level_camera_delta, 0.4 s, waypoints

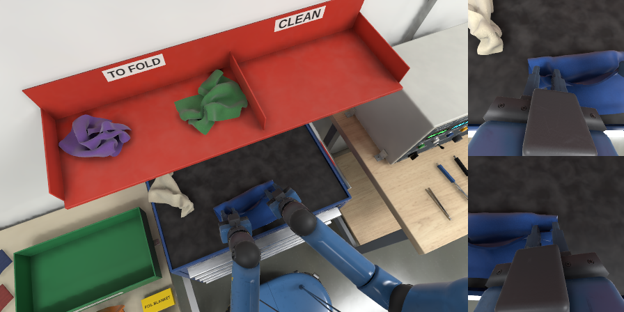R 116 953 331, -28 70 66, 81 -21 55, 26. L -39 951 247, -25 69 68, 96 11 24, 26. Base. Camera 991, -2 90 44, 100 2 0

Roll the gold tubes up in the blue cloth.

R504498498498503500501 L499498495498498499501
